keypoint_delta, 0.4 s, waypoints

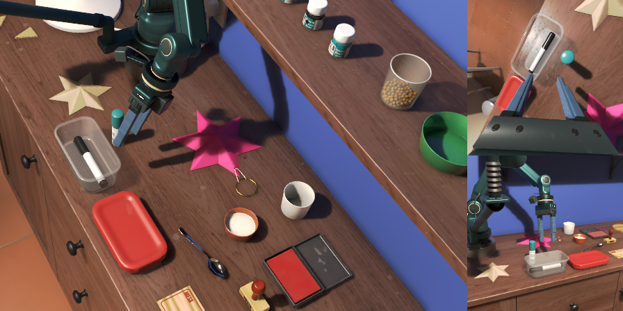R -72 1031 840, -34 93 -14, 47 30 83, 50. Camera 1932, 11 78 61, 99 -13 0

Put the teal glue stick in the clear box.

R556527520453473515413458534
